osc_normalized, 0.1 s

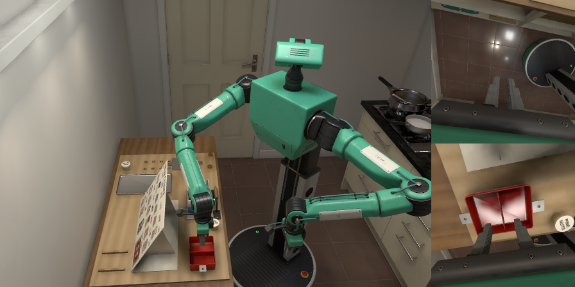R 596 81 124, 0 -1 -100, -56 -83 1, 41. L 439 398 241, 0 0 -100, -55 -83 0, 14. Base. Camera 1185 878 1308, -52 -64 -57, -78 62 2

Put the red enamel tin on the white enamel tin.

[0.000, 0.005, -0.003, 0.000, 0.000, 0.000, 0.26, 0.000, 0.000, 0.000, 0.000, 0.000, 0.000, 0.75, 0.000, 0.000, 0.000]
